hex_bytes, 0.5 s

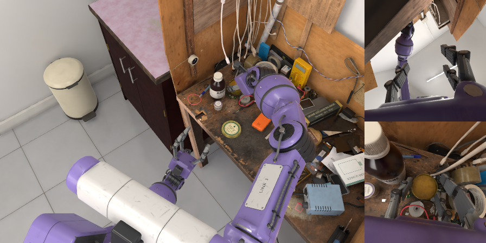R 166 1063 877, -23 79 57, 84 -13 52, 67. L -16 1070 614, 38 -89 25, -82 -20 54, 88. Camera 1107, -5 83 55, 100 6 0

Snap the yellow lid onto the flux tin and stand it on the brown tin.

82D80B6DF800800800A6F800800800800800800500
